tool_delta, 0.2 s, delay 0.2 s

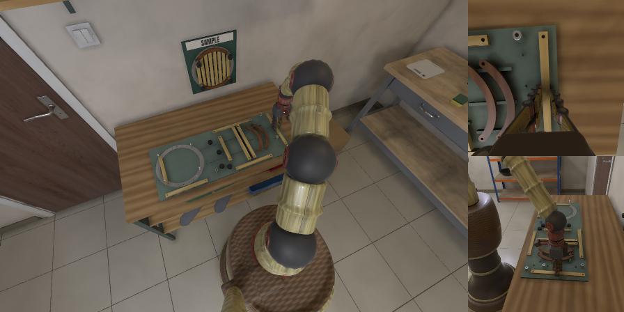R 257 907 740, 0 100 1, 93 0 37, 17. Camera 939, 0 86 51, 100 0 0

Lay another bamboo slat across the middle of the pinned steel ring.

R500482443500500500493
